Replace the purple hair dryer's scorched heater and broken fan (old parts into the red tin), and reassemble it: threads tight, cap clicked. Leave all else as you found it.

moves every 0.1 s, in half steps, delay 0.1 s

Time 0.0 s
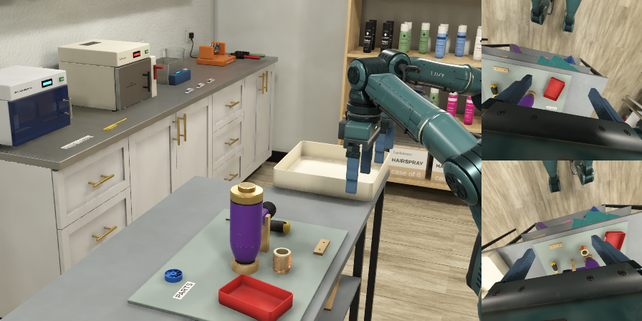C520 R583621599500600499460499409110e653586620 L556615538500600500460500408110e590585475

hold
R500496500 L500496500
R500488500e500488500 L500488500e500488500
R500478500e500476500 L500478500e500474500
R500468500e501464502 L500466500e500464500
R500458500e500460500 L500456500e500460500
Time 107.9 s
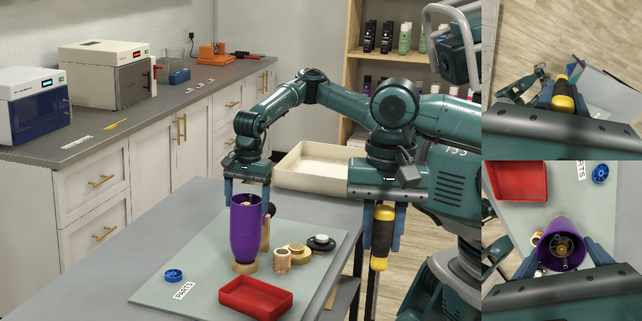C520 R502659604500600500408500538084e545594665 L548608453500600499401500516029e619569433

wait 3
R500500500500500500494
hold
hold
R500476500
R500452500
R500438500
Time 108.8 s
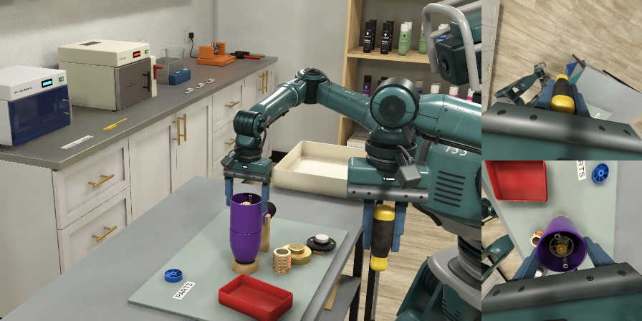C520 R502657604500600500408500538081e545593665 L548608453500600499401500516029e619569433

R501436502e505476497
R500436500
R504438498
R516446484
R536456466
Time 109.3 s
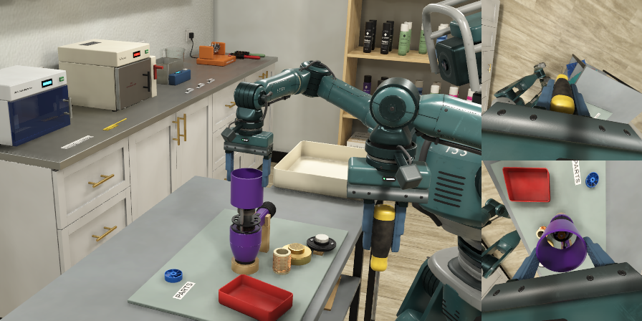C520 R502640604500600500408500538081e547588665 L548608453500600499401500516029e619569433

R561476441
R581496424
R589514417e478470464
R586532421e473470455
R567566438499500498500e468490458
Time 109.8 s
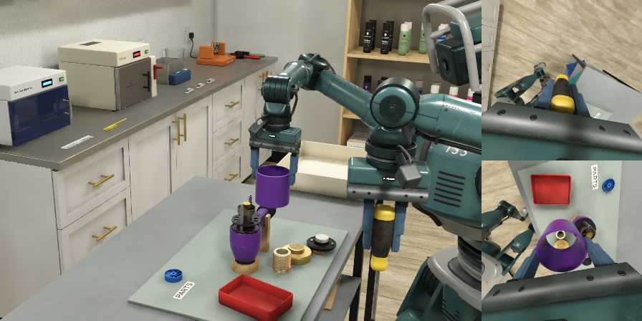C520 R519635587499600500407499538081e543582659 L548608453500600499401500516029e619569433

R544600460e466516466
R522620479e467534473
R507628492e468544479
R499628498e470550478
R500624500e471550477
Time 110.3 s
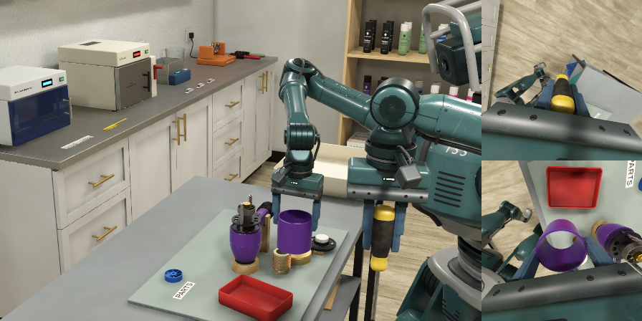C520 R530662577500600501408500538081e534586649 L548608453500600499401500516029e619569433

R500604500e478552485
R500580500e485556494
R500550500
R498524501
R498508501
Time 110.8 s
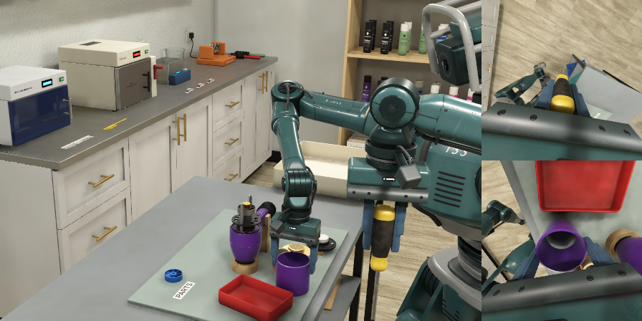C520 R530687577500600500407500538081e529599645 L548608453500600499401500516029e619569433

hold
hold
R501502502499500498515
hold
hold
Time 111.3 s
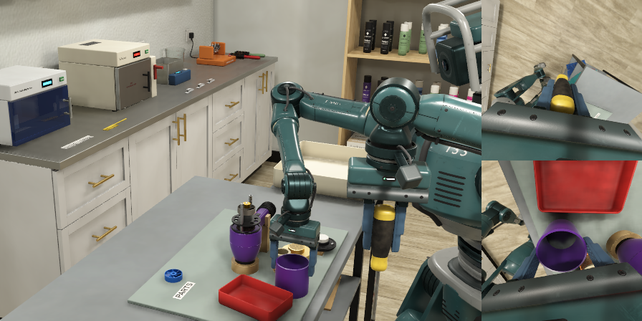C520 R530688578500600500407500538085e529600645 L548608453500600499401500516029e619569433

R500500500
R500494500
R500472500
R500446500
R500418500
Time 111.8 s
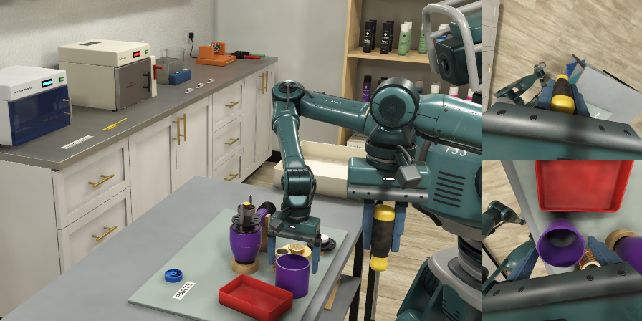C520 R530684578501600500408501538096e529599646 L548608453500600499401500516029e619569433

R498402501500508500494
R490402510500532500500
R483412519500556500494e529462528
R478434521500570500494
R476454522502576499494
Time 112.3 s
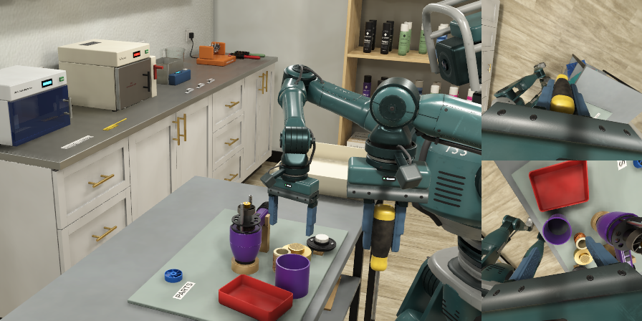C520 R527659580500600499423500563084e536589653 L548608453500600499401500516029e619569433

R474470523502578499494
R474478523500576500494
R476482522500576500494
R476486522500578500494e513494511
R474490523501578502494e513492511
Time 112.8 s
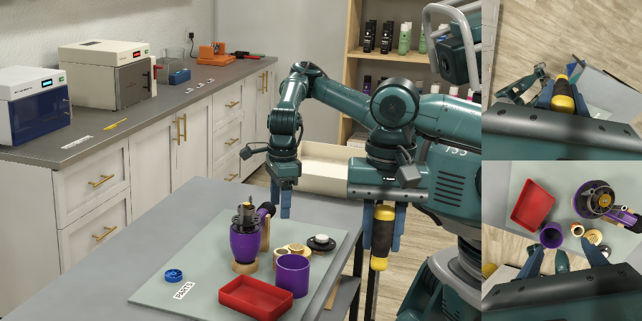C520 R521652586501600499485501599070e540588658 L548608453500600499401500516029e619569433

R476490522501578502494
R474490523500580500494
R473492526500582500494
R473492526500584500494
R472492524500586500494e509496509
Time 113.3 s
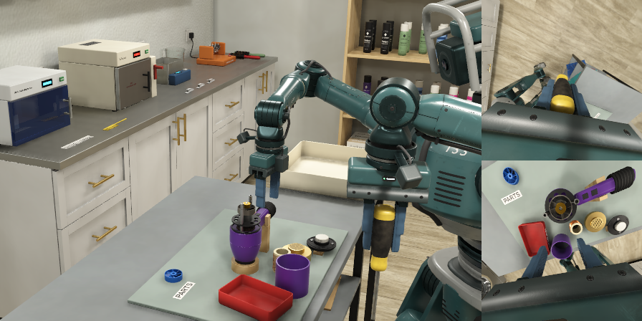C520 R513650593500600500558500581054e543588661 L548608453500600499401500516029e619569433

R472492524500588500494e508496507
R472490524500588500494e508496507
R471490527500586500494e508498507
R473492526501584502494e508496507
R476496522501574502494
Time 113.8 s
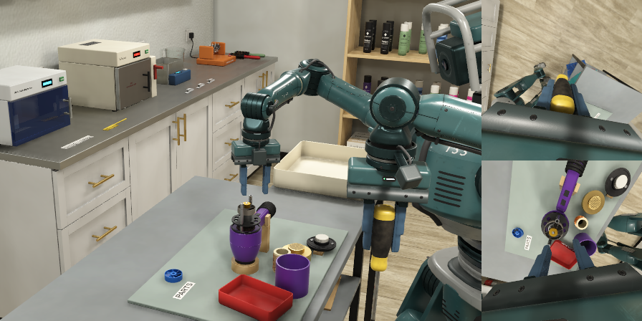C520 R506647600500600500598500520042e546587664 L548608453500600499401500516029e619569433

R480500518500562500494
R486508512500542500494
R493512508500524500494
R497510504500512500496
R500508500
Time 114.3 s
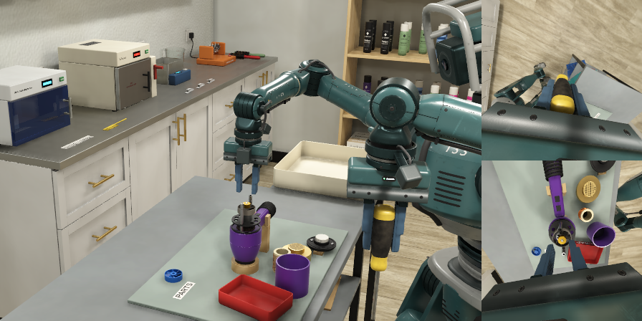C520 R502648604500600500595500469026e546588664 L548608453500600499401500516029e619569433

hold
R500502500
hold
hold
R501524497
R501546497
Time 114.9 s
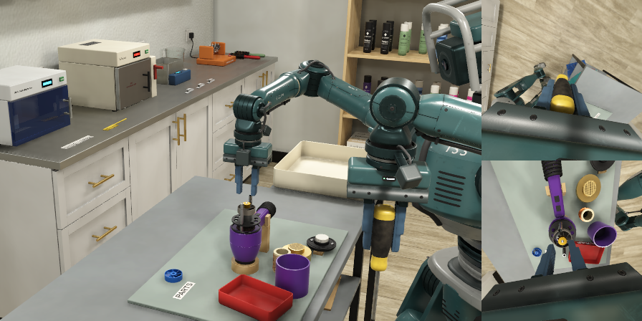C520 R502650604500600500595500469026e546588664 L548608453500600499401500516029e619569433

R501542497
R499524498500500500473
hold
R500502500
hold
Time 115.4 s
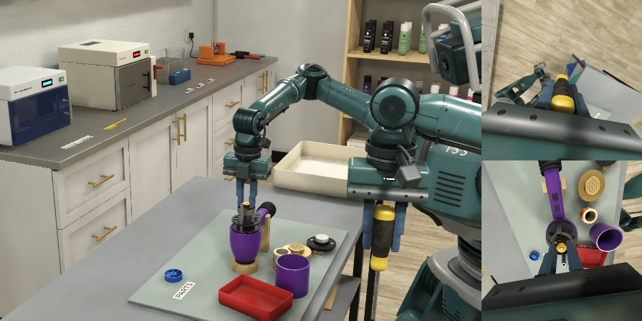C520 R502657603500600500595500469019e545590664 L548608453500600499401500516029e619569433

R500500500500492500500
R500500500500454500500
R500500500500414500500
R500500500500394500500
R500500500500390500500
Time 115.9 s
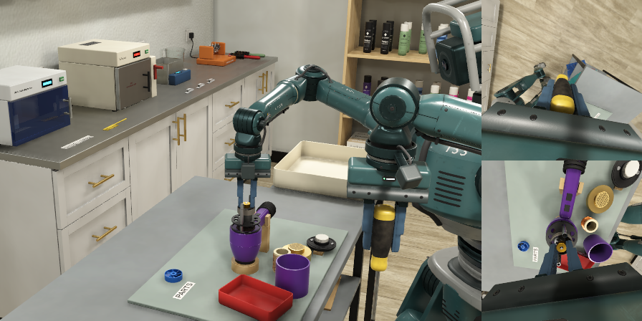C520 R502657603500600500600500502018e545591664 L548608453500600499401500516029e619569433

R500500500500390500500
R500500500500392500500
R500500500500392500500
R500500500500390500500
R498500501500390500500e499498498
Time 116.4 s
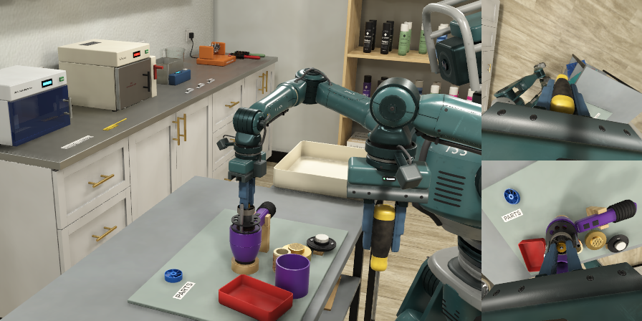C520 R502657603500600500540500591017e545594665 L548608453500600499401500516029e619569433

R498500501500390500500
R500500500500392500500
R500500500500392500500
R500500500500390500500e500500500
R500500500500390500500
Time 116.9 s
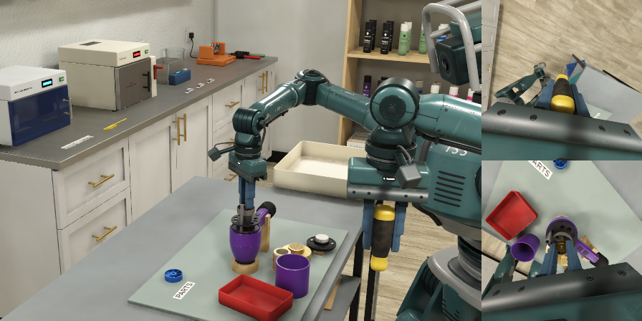C520 R502657603501600500442501582017e545594665 L548608453500600499401500516029e619569433

R500500500501390502500
R500500500500390500500
R500500500502392499500e500496500
R500500500502392499500
R500500500500390500500
